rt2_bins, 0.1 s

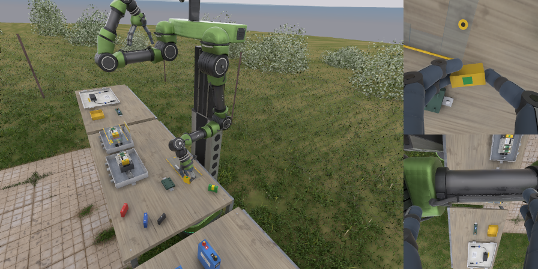R 240 -240 1632, 0 0 -100, 100 0 0, 126, tips 0 -75 146, 12 74 147, -12 74 147. L 283 275 948, -13 -3 -99, -8 100 -2, 32, tips 0 25 144, 12 -19 145, -12 -30 147. Base. Camera 814 943 1800, -58 -62 -54, -75 66 4

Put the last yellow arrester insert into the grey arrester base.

0 128 128 128 128 128 128 0 128 128 128 128 128 128 128 128 128 138 115 130 127 128 100 220 128 128 128 128 128 128 128 128 128 128 128 128
